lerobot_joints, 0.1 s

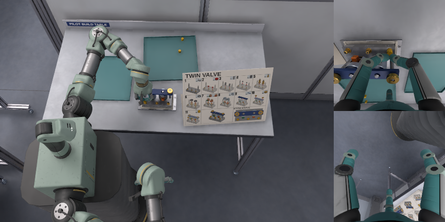R joints 105 37 -77 126 -111 125 139, 355 -140 185, 0 0 -100, 0 100 0, 142, tips 0 -82 147, 71 41 147, -71 41 147. L joints 116 78 -110 134 -118 110 -137, 324 357 84, 0 0 -100, -92 -39 0, 70, tips 0 8 147, 8 -4 147, -97 -56 127. Torso joints 333. Base. Camera 412 -413 1436, 1 45 -89, 100 -7 -2
{"right_j1.pos": 104.6, "right_j2.pos": 37.1, "right_j3.pos": -76.7, "right_j4.pos": 126.4, "right_j5.pos": -110.9, "right_j6.pos": 124.9, "right_j7.pos": 139.0, "right_grip.pos": 100, "right_thumb_x.pos": 0.0, "right_thumb_y.pos": -81.8, "right_thumb_z.pos": 146.7, "right_index_x.pos": 70.7, "right_index_y.pos": 40.8, "right_index_z.pos": 146.7, "right_middle_x.pos": -70.7, "right_middle_y.pos": 40.8, "right_middle_z.pos": 146.7, "left_j1.pos": 116.4, "left_j2.pos": 77.9, "left_j3.pos": -109.7, "left_j4.pos": 134.3, "left_j5.pos": -118.0, "left_j6.pos": 110.5, "left_j7.pos": -137.2, "left_grip.pos": 49, "left_thumb_x.pos": 0.0, "left_thumb_y.pos": 8.3, "left_thumb_z.pos": 146.8, "left_index_x.pos": 7.5, "left_index_y.pos": -4.4, "left_index_z.pos": 147.2, "left_middle_x.pos": -97.1, "left_middle_y.pos": -55.9, "left_middle_z.pos": 127.2, "t1.pos": 333.0, "forward.pos": 0.0, "left.pos": 0.0, "turn_left.pos": 0.0}

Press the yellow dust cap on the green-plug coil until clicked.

{"right_j1.pos": 104.6, "right_j2.pos": 37.1, "right_j3.pos": -76.7, "right_j4.pos": 126.4, "right_j5.pos": -110.9, "right_j6.pos": 124.9, "right_j7.pos": 139.0, "right_grip.pos": 100, "right_thumb_x.pos": 0.0, "right_thumb_y.pos": -81.8, "right_thumb_z.pos": 146.7, "right_index_x.pos": 70.7, "right_index_y.pos": 40.8, "right_index_z.pos": 146.8, "right_middle_x.pos": -70.7, "right_middle_y.pos": 40.8, "right_middle_z.pos": 146.8, "left_j1.pos": 114.7, "left_j2.pos": 78.1, "left_j3.pos": -110.3, "left_j4.pos": 134.6, "left_j5.pos": -118.9, "left_j6.pos": 108.5, "left_j7.pos": -136.2, "left_grip.pos": 49, "left_thumb_x.pos": 0.0, "left_thumb_y.pos": 8.0, "left_thumb_z.pos": 146.6, "left_index_x.pos": 6.6, "left_index_y.pos": -4.0, "left_index_z.pos": 146.8, "left_middle_x.pos": -98.2, "left_middle_y.pos": -56.4, "left_middle_z.pos": 126.7, "t1.pos": 333.0, "forward.pos": -0.1, "left.pos": 0.0, "turn_left.pos": 0.0}
